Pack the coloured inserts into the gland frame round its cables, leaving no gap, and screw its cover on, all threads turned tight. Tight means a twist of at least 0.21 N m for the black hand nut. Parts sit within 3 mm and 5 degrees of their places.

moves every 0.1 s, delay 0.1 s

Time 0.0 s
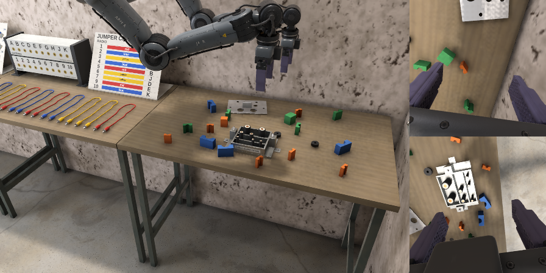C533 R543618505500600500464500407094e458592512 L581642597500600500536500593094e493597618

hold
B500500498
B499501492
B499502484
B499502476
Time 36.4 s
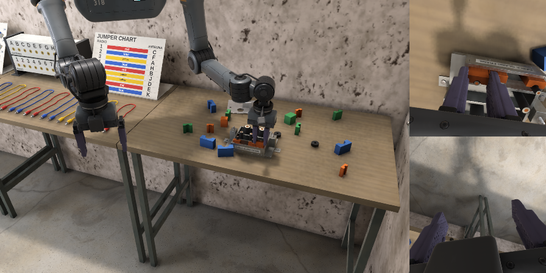C533 R428634436500600500402500481094e388607512 L545681512500600500407500536028e491624578

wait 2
L500500499
hold
L500500499500500500510
L500500499500500500504
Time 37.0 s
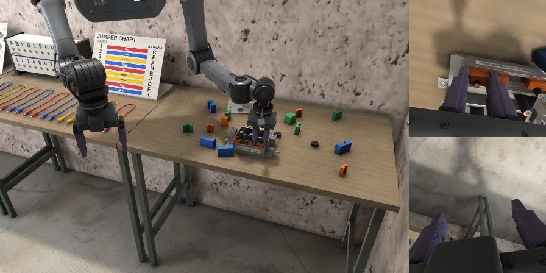C533 R428634436500600500402500481094e388607512 L545682512500600500407500536028e490624578

L500499499
L499492499499500500500
L496486500
L499490501
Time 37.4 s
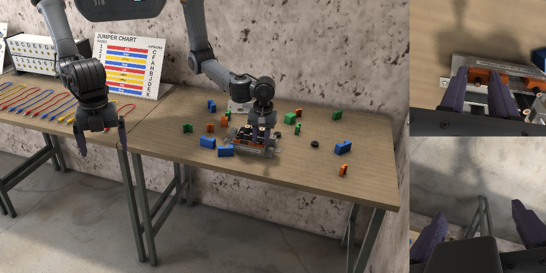C533 R428633436500600500402500481094e388607512 L545680512501600500407501536032e491624578

hold
hold
hold
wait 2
L509498509500509500523
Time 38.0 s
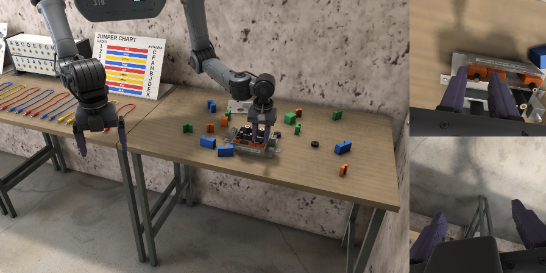C533 R428634436500600500402500481094e388607512 L545678512500600500407500536032e493624579

L518496518500520500500
L525497524500527500500
L528499527500531500500
L530500529500533500500
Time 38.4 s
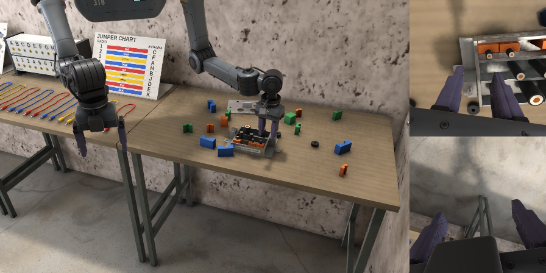C533 R428634436500600500402500481094e388607512 L554677520500600500423500564046e492624581

L531500530500533500500
L531500530500533500500
L531500529500533499500
L531500529500533499500
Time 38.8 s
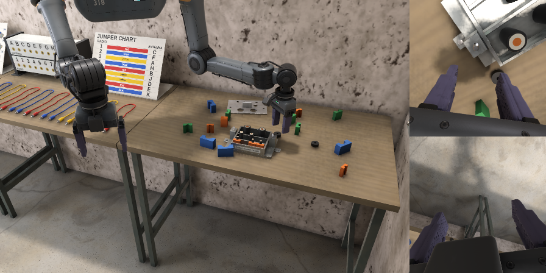C533 R428634436500600500402500481094e388607512 L568677532499600500464500593055e492624579

L530500530500533500500
L530499529500534500500
L530500528500533499500
L525500524500527499500
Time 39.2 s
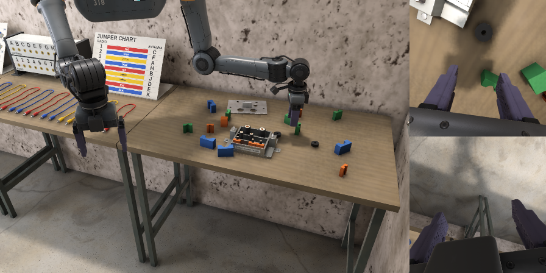C533 R428634436500600500402500481094e388607512 L582677545500600499515501599055e496624576

L518499518501519500500
L509500509501510500500
hold
hold
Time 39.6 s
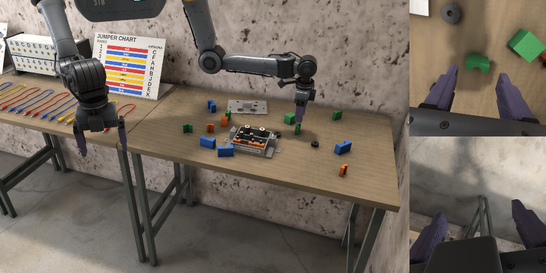C533 R428634436500600500402500481094e388607512 L589677551500600500539500592055e502622575

L500500500500500500500
hold
L500502500
L500512499
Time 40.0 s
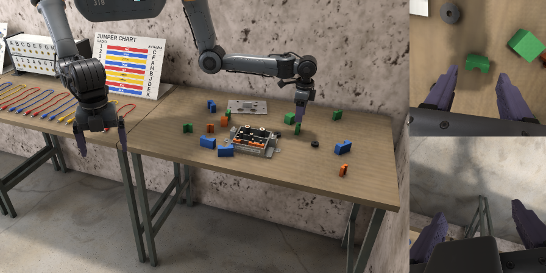C533 R428634436500600500402500481094e388607512 L589677551500600500539500592055e502622575

L500523500
L500523500
L500517500
L500509500
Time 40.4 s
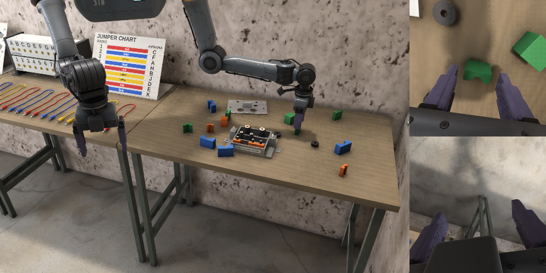C533 R428634436500600500402500481094e388607512 L589686551500600500539500592055e503622575

L500503500
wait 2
L500500500500500500460
L500500500500500500460
L500500500500500500460
hold
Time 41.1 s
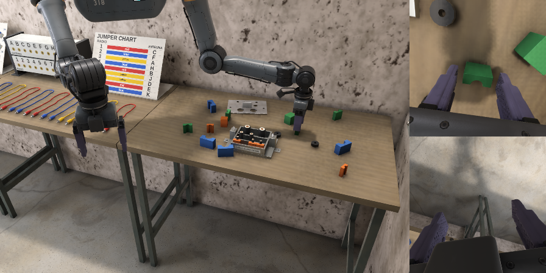C533 R428634436500600500402500481094e388607512 L589688551500600500539500592055e503622575

L500500500500500500460
L500500500500500500461
L499497500
L496482498
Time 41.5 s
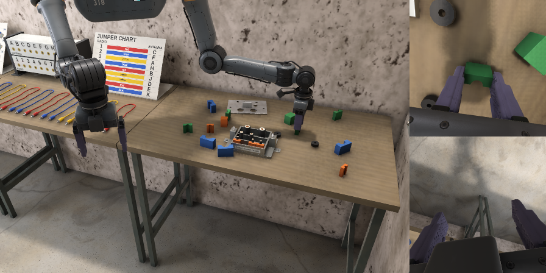C533 R428634436500600500402500481094e388607512 L589688551500600500539500592038e503622575

L490468495500498500500
L477465489500491500500
L463470484500482500500
L455479481500474501500
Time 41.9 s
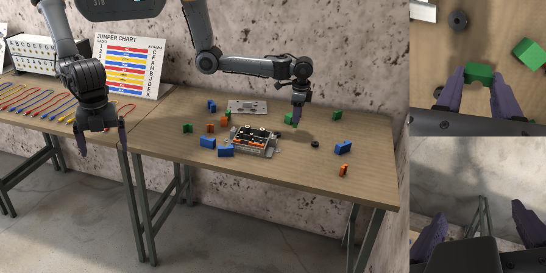C533 R428634436500600500402500481094e388607512 L584676548501600500533500594038e497623576

L453487480500469501500
L457494480500466501500
L460499482500466500500
L462500483500467500500
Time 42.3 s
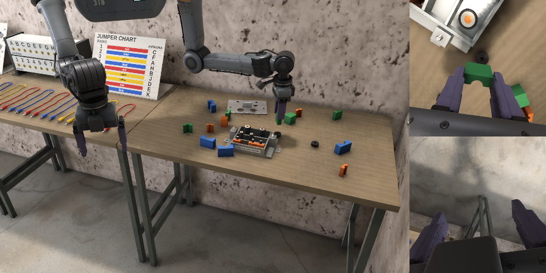C533 R428634436500600500402500481094e388607512 L564669541500600500489500599038e486625584

L462501484499467501500
L462501483499466501500
L462500483500466500500
L463500484500467500500
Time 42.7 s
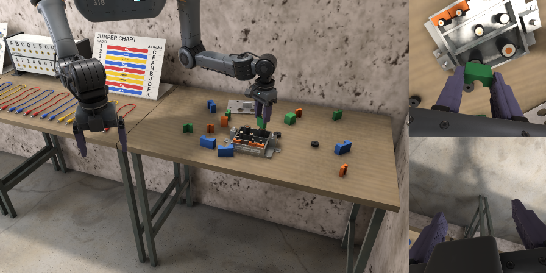C533 R428634436500600500402500481094e388607512 L547669534500600500441500581038e482624594

L465500484500468500500
L470502486500473501500
L478503490499480501500
L488502495499489500500
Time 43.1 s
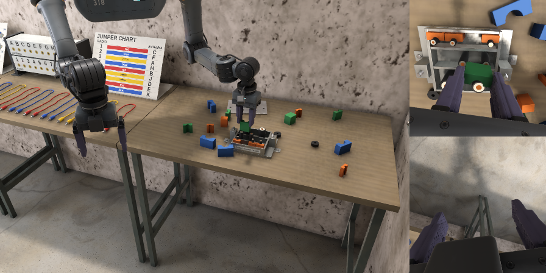C533 R428634436500600500402500481094e388607512 L531670528500600501411500546038e485622602

hold
L501500500
hold
hold
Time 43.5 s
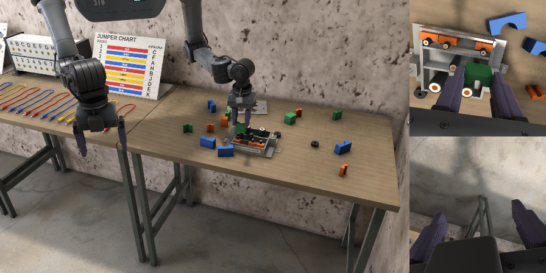C533 R428634436500600500402500481094e388607512 L528670527500600500407500537038e485622603

hold
L501501500
L500504500
L500505500
L500505501
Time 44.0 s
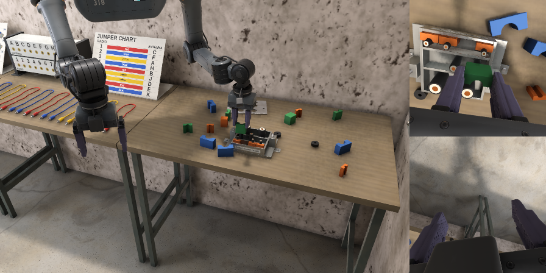C533 R428634436500600500402500481094e388607512 L528671527500600500407500537038e484622602

L501505502
L501505503
L501504502
L500505501
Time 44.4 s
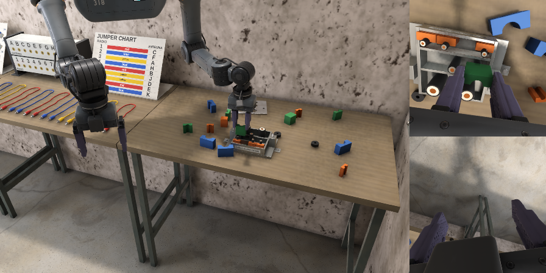C533 R428634436500600500402500481094e388607512 L528673528500600500407500537038e482622602

L500505501
L500505501
L500506501501499500500
L500506501
